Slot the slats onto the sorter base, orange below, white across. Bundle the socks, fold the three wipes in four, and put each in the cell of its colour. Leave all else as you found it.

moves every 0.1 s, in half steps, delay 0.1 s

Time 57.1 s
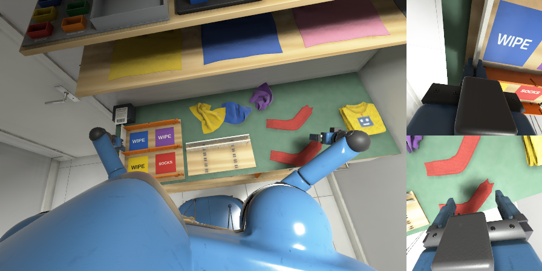C566 R615717331503591542600500492094e553696265 L350752337500600500599500510010e392694270

L500510500
L500508500
L500508500
L500508500
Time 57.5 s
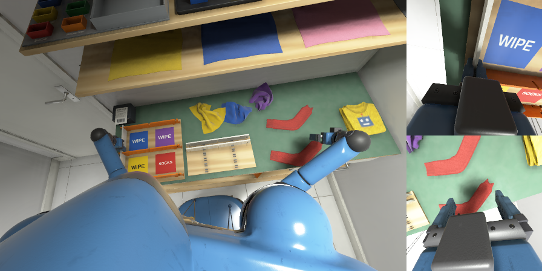C566 R616717331503590542600500492094e553696265 L350754337500600500599500510010e392693270

L500510500
hold
L498502502
L500502500
hold
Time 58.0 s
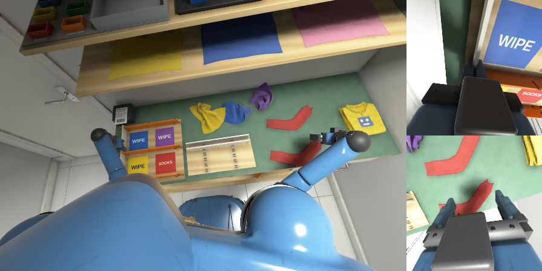C566 R615717331503591542600500492094e553696265 L350754337500600500599500510010e392694270

hold
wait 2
L500502500500500500510
hold
hold
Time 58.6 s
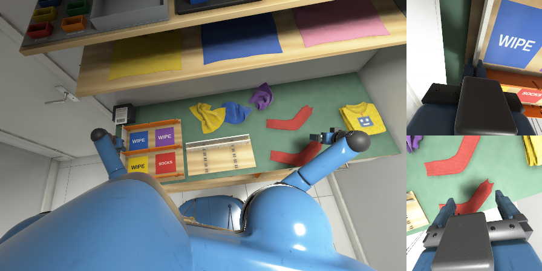C566 R615717331503591542600500492094e553696265 L350754337500600500599500510010e392694270

hold
hold
hold
L500484498
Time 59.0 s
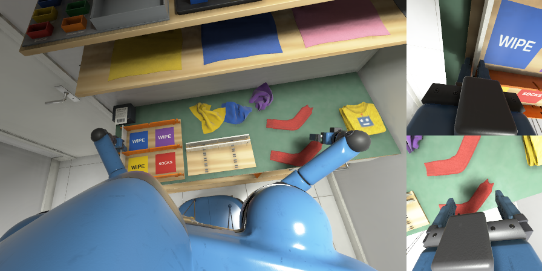C566 R615717331503591542600500492094e553696265 L350754337500600500599500510020e392694270

L500468498
L500452500
L506442501500502500500
L532446501500510500500
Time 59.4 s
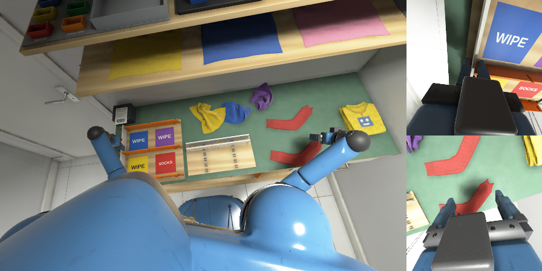C566 R615717331503591542600500492094e553696265 L351743337500600501600500509020e392694270

L561462499500520500500
L581480500500526500500
L589494501498528500500
L593500502498530498500
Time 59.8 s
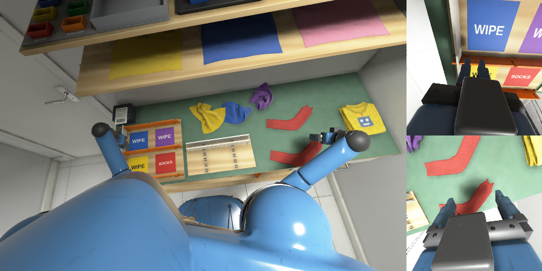C566 R616717331503591542600500492094e553696265 L369739338500600500599500489020e399697266

L593500502500530498500
L591500500500528500500
L591500500500528500500
L591500502500530498500
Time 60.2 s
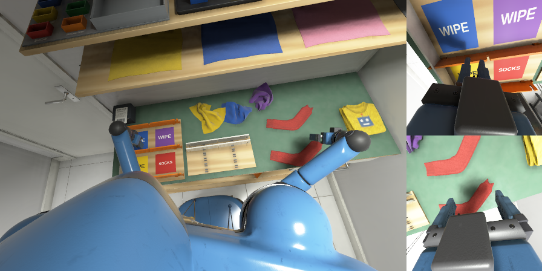C566 R615717331503591542600500492094e553696265 L389739338500600500594500467020e407699263

L591500502500530498500
L591500500500528500500
L589500499500528500500
L591498502500530498500
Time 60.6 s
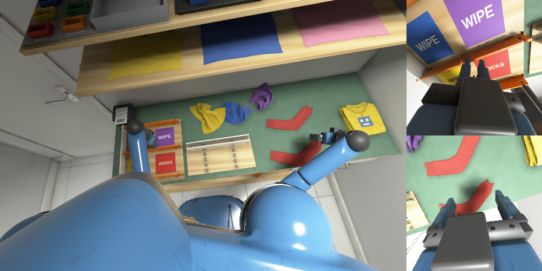C566 R615717331503591542600500492094e553696265 L410739338500600500584501446020e413700261

L591498502500530498500
L591500502500528498500
L591500502500528500500
L591498502500528500500
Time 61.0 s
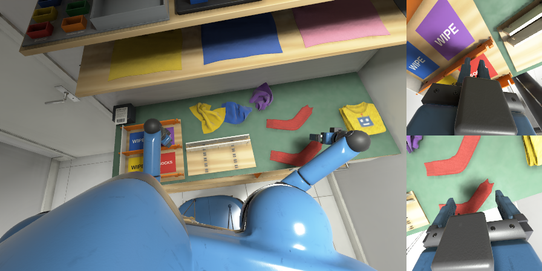C566 R615717331503591542600500492094e553696265 L430739338499600500570501429020e418700261

L591498502500530498500
L589500501500530498500
L589500501500528500500
L591498502500528500500
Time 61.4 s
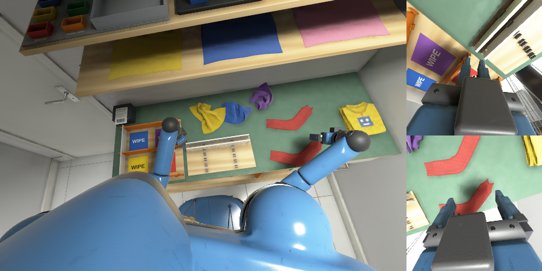C566 R615717331503591542600500492094e553696265 L450739339499600500553501415020e424698264

L591498500500530498500
L591498500500530498500
L591500502500528500500
L591500502500528500500
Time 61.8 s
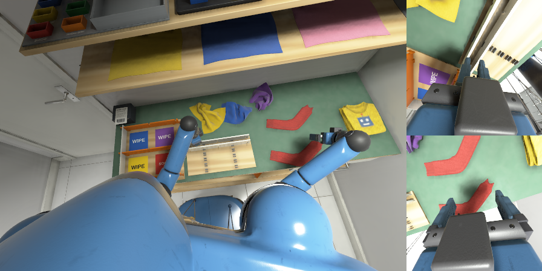C566 R615717331503591542600500492094e553696265 L468739339500600500535501406020e433695269

L591498502500530498500
L591500502500530498500
L587504499500526498500
L576518495500518500500
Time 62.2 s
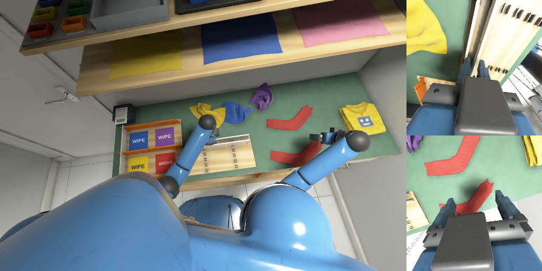C566 R615717331503591542600500492094e553696265 L488739339500600500514500401020e443690274

L559530495
L541530494500502498500
L525522496
L510510498
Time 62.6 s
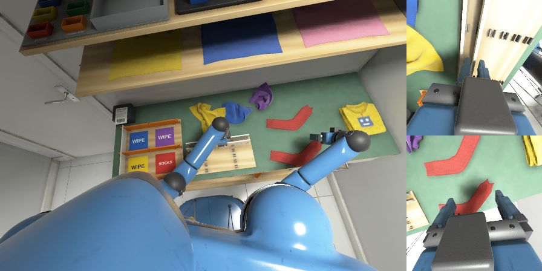C566 R616717331503591542600500492094e553696265 L498746338500600500510500400020e448687276

L502502498
hold
hold
L500516500
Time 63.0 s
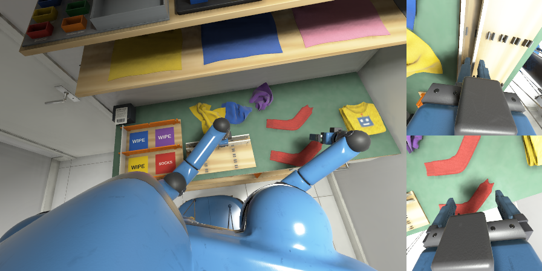C566 R615717331503591542600500492094e553696265 L498746338500600500510500400020e448687275

L500532500
L500536502
L500532502
L500520500
